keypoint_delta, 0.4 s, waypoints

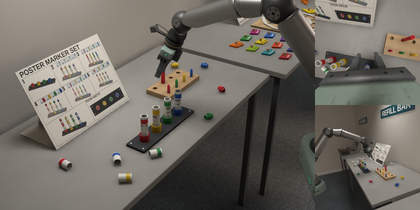R 1 757 1540, -36 93 11, 34 2 94, 40. Base. Camera 1712, -1 51 86, 100 1 0

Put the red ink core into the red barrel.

R499519641512508526543506509 B500500500
